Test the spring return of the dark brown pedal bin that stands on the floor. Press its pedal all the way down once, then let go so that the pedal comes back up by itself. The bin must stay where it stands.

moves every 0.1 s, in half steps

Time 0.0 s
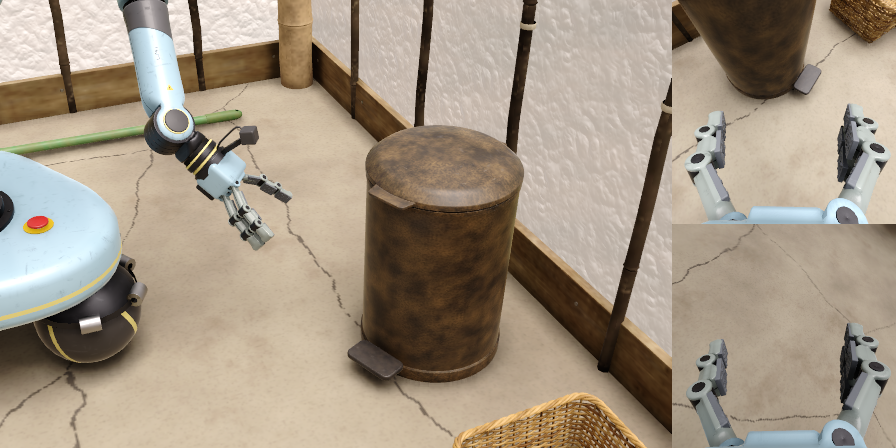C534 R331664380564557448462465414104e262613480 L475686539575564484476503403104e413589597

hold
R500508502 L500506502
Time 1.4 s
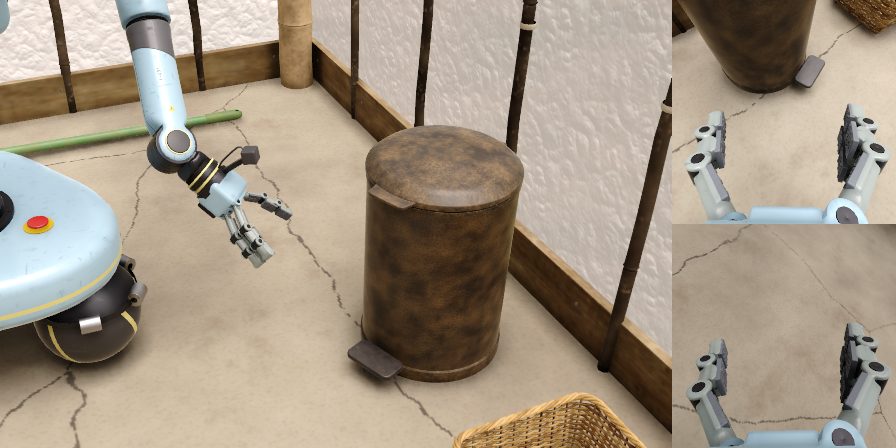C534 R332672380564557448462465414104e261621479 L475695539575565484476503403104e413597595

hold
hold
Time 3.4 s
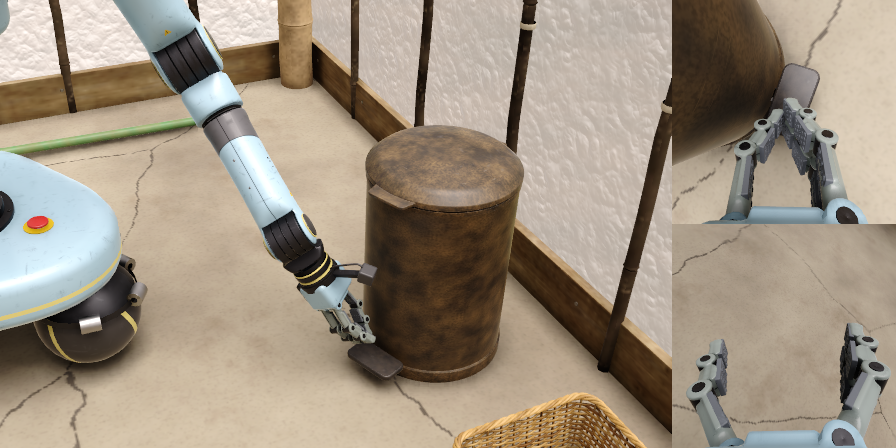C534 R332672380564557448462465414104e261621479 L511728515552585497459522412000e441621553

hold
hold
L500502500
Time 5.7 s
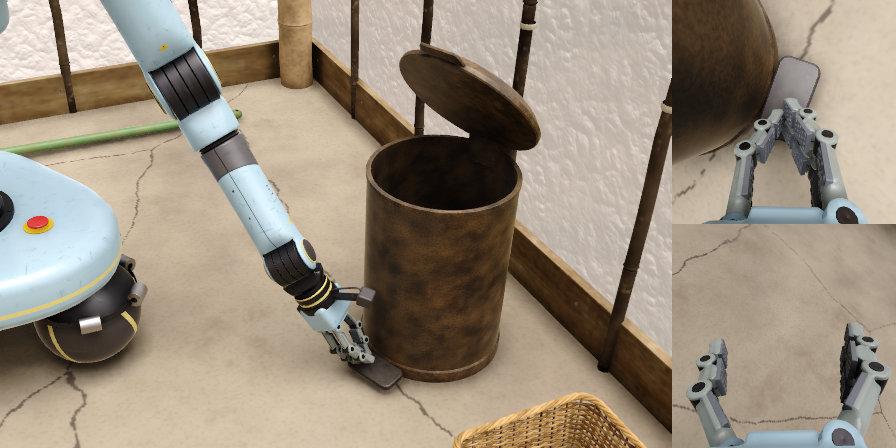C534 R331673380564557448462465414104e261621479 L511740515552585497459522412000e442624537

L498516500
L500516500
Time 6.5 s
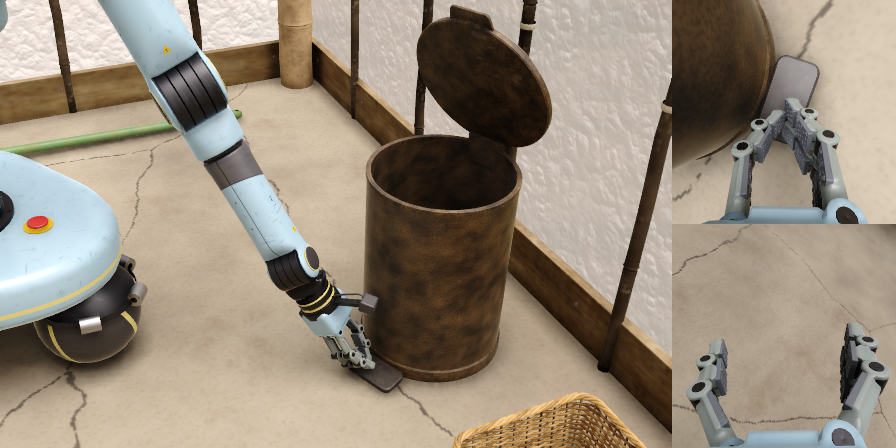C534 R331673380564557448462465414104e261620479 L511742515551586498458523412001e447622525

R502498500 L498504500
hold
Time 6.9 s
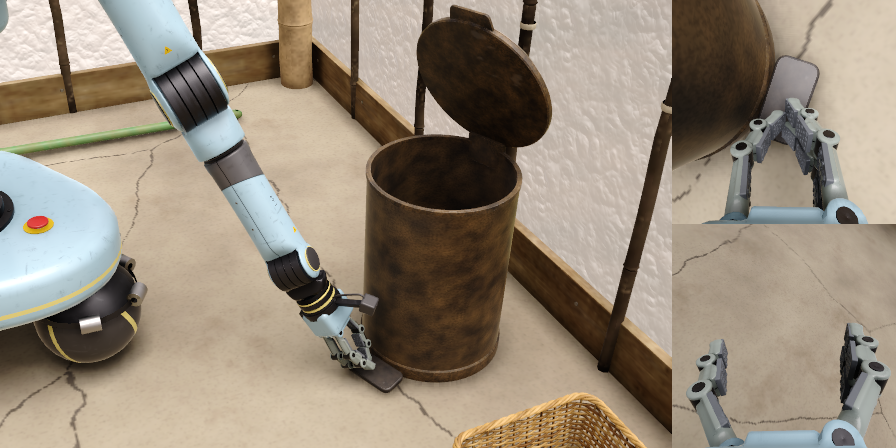C534 R331673380564557448462465414104e261621479 L512742515551586498458523412002e447622525

L499502502
hold
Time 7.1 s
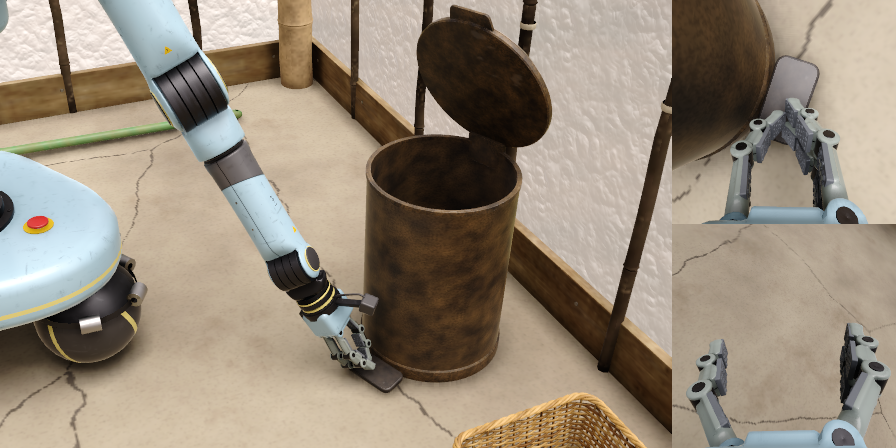C534 R331672380564557448462465414104e261621479 L512742515551586498458522412002e447622525

hold
hold
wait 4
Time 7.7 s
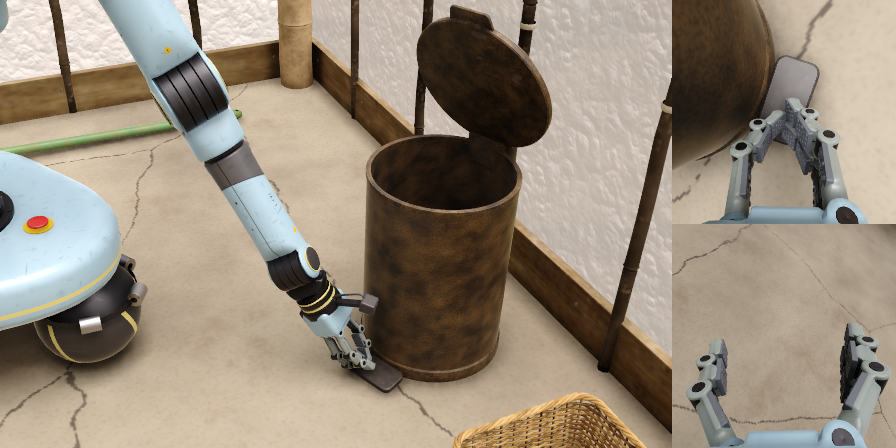C534 R331672380564557448462465414104e261620479 L512742515551586498458522412002e447622525

L499486502
L496472501
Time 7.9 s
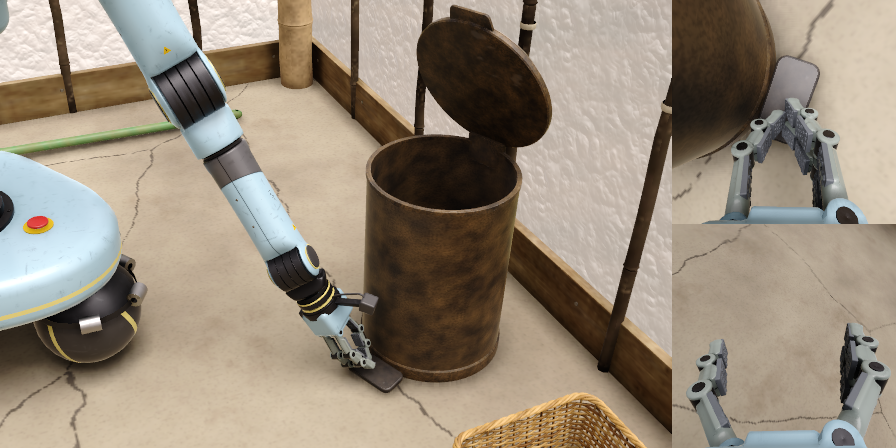C534 R332673380564557448462465414104e261621479 L511741515551586498459523412000e445623529

L489448497
L483428490499500494540
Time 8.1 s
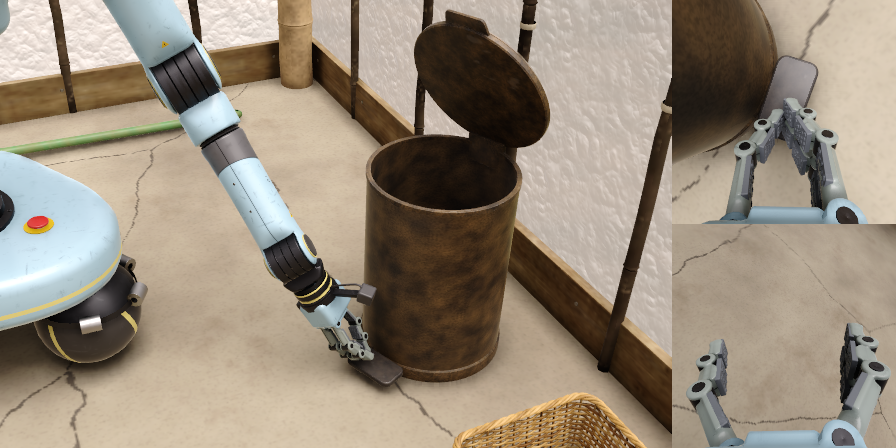C534 R332672380564557448462465414104e261621479 L511737515551586498459523412000e442623541

L469420485498500492540
R500500502 L462422479498500490540
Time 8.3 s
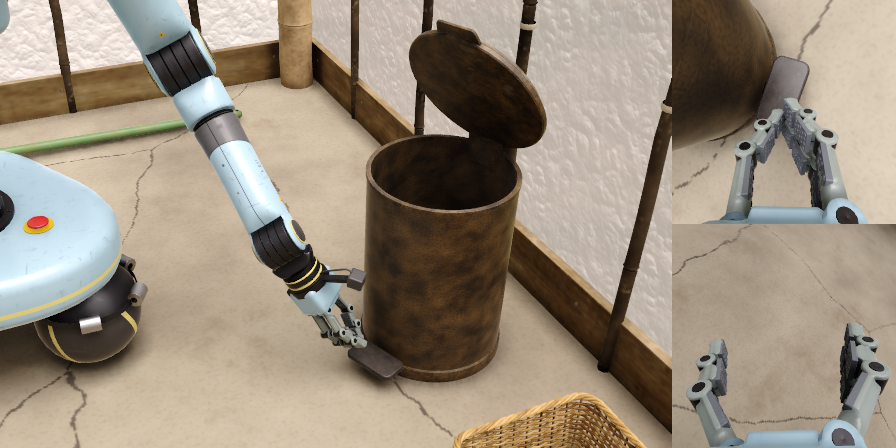C534 R331672380564557448462465414104e261620479 L507726513554584498459523412000e438622552

L457428478499500488540
L452432475499500488540
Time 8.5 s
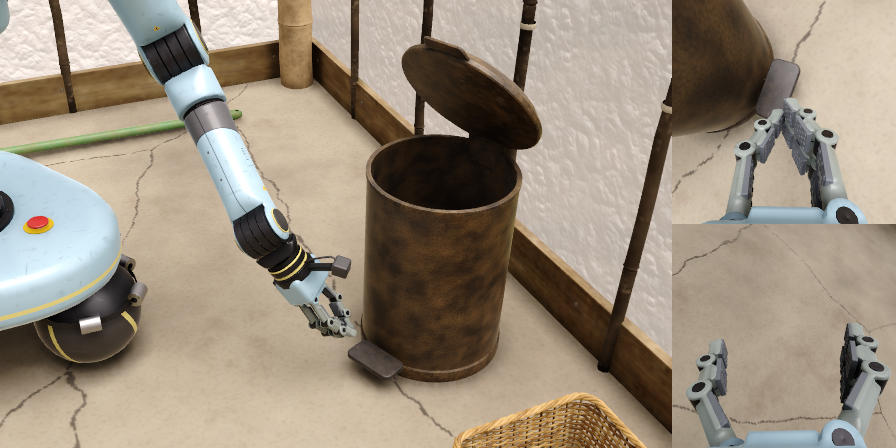C534 R332672380564557448462465414104e261620479 L502719510557582498460525412000e435620559

L450434473499500490540
L448436472499500490540
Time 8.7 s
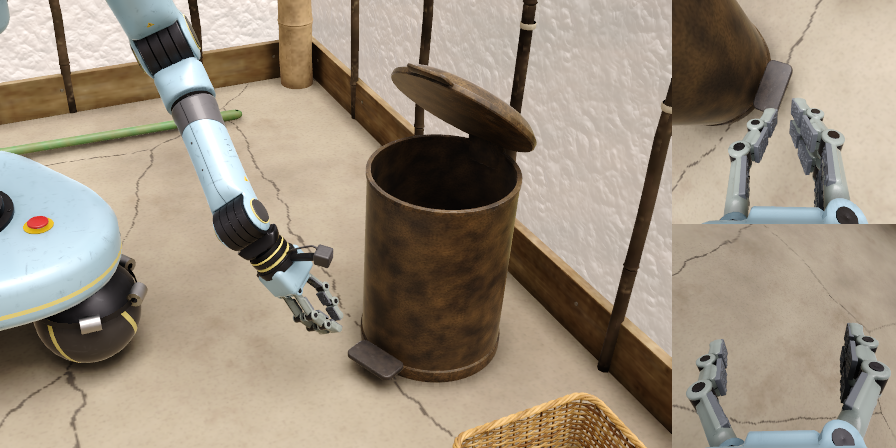C534 R332672380564557448462465414104e261621479 L498714508559580497461526412015e431620563

L450442473499500490540
L454450474500500492540
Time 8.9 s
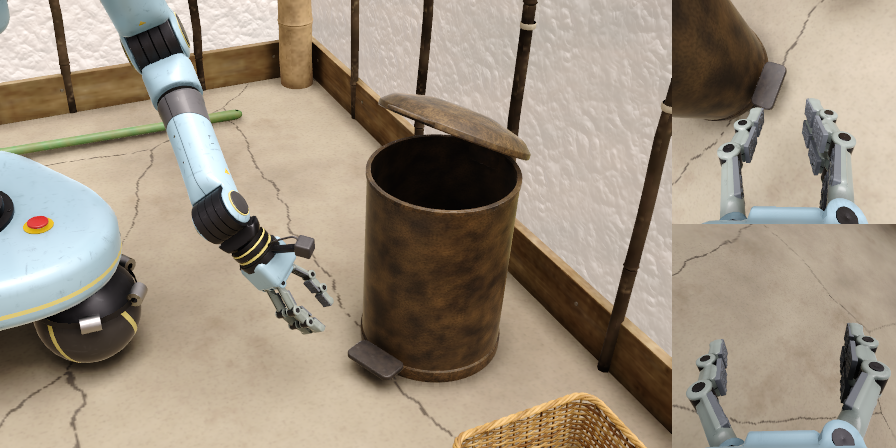C534 R332672380564557448462465414104e261621479 L492707504563578497462527412050e427619566

L467462482500500494540
L478474487499500496540
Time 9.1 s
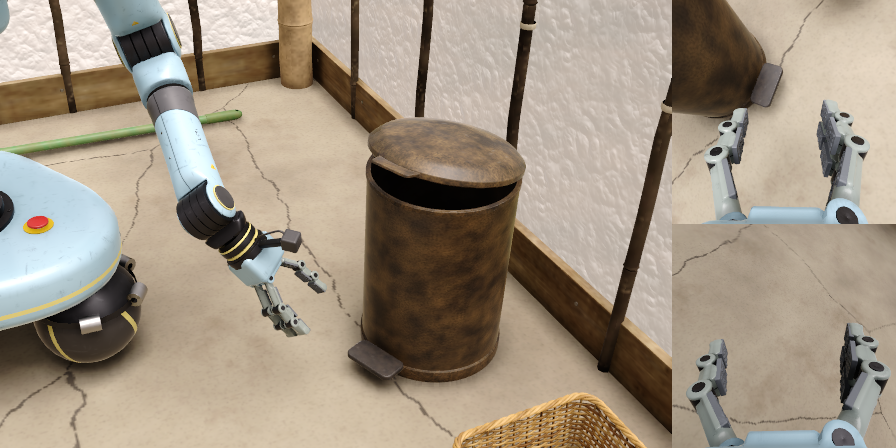C534 R332672380564557448462465414104e261621479 L489703502564577497462528412078e423620567

L488486495500500498533
hold
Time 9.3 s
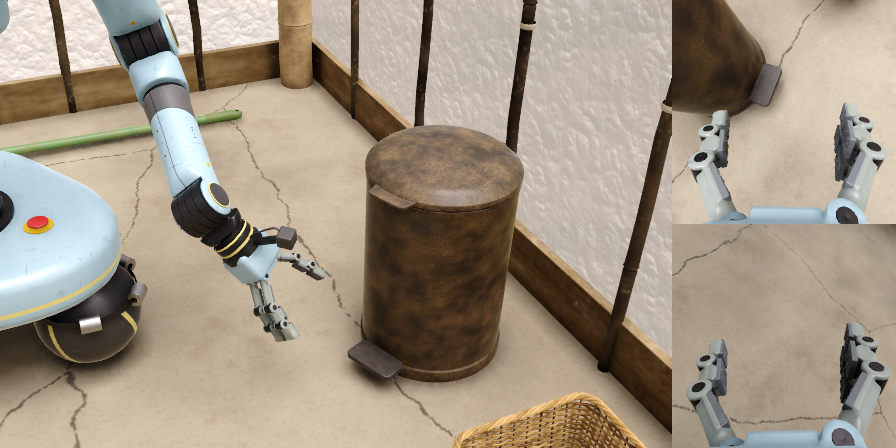C534 R332672380564557448462465414104e261621479 L488702502565576497463528412104e422619567

hold
hold
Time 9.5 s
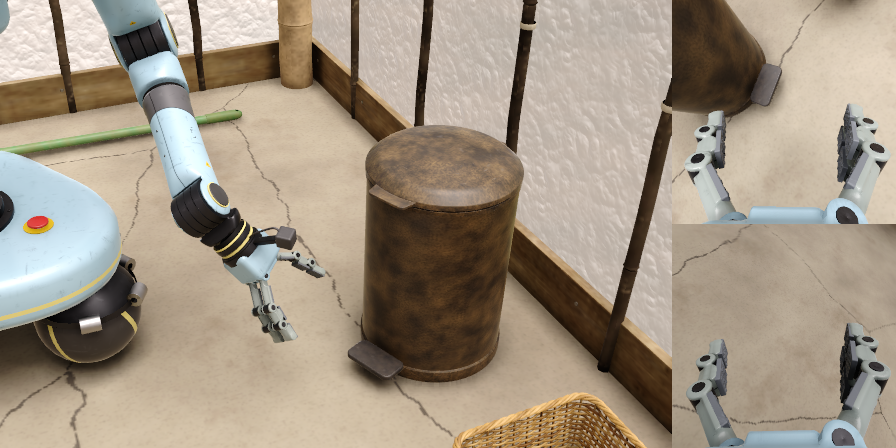C534 R332672380564557448462465414104e261621479 L488702502565576497463528412104e422620567

hold
hold
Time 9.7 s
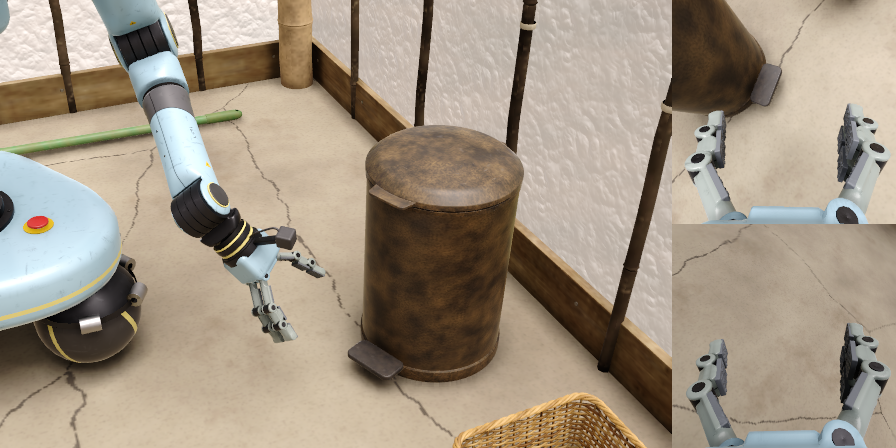C534 R332672380564557448462465414104e261621479 L488702502565576497463528412104e422620567

hold
hold
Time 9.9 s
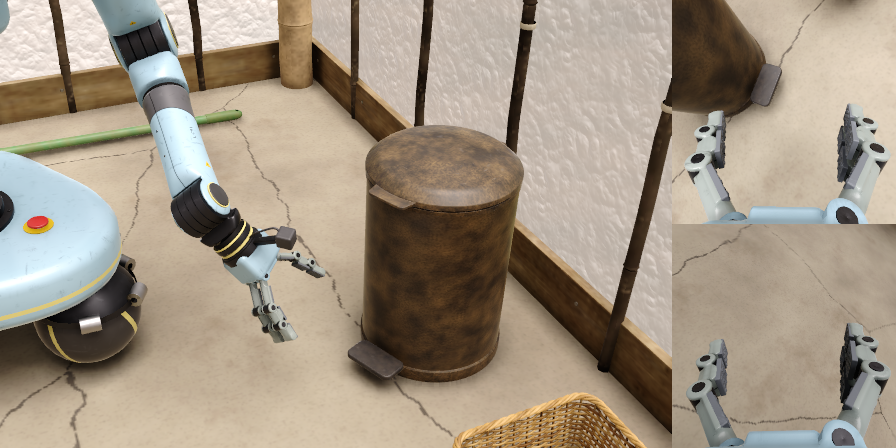C534 R332672380564557448462465414104e261621479 L488702502565576497463528412104e422620567

hold
hold
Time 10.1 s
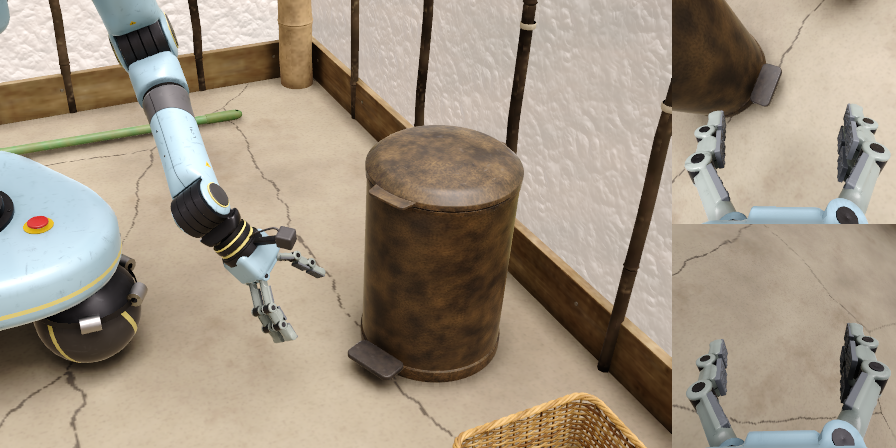C534 R332672380564557448462465414104e261621479 L488702502565576497463528412104e422620567

done
